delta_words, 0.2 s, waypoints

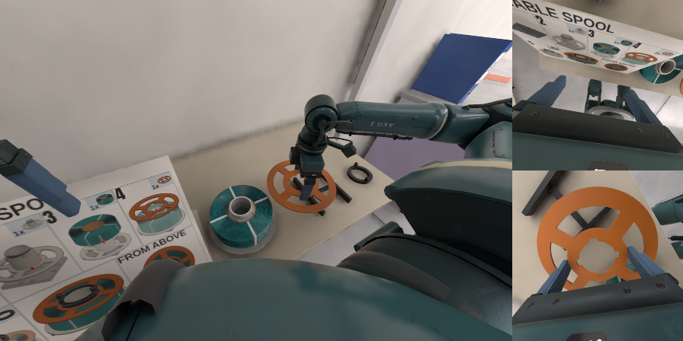R 131 380 324, 0 100 0, -4 0 -100, 103. L -275 172 82, 0 100 0, 89 0 46, 110. Base. Camera 485, 0 72 69, 100 0 0

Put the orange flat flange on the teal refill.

R left 52 near 23 cw 5 close 11 L right 0 tipaway 0
